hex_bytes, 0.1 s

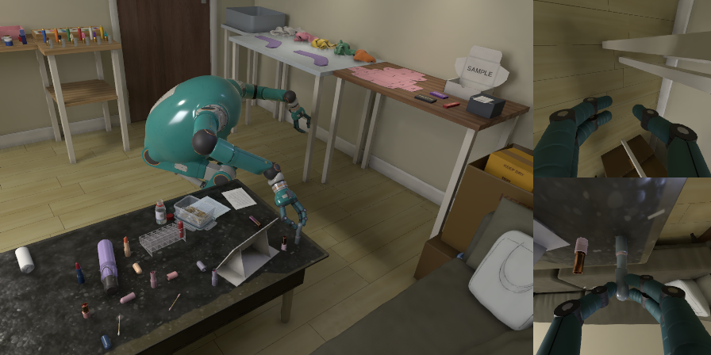R 181 940 1231, 46 62 -64, 81 0 59, 12, tips 0 -15 145, 12 12 146, -12 16 146. L 296 977 2235, 48 87 13, 74 -48 47, 27, tips 0 23 145, 12 -21 146, -12 -21 146. Base. Camera 1438, 3 51 86, 100 -6 0

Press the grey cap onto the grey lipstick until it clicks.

8457F78267FD776807FFA800800800800800800800800800800800800800800800C76800800800800800800800800800800800800
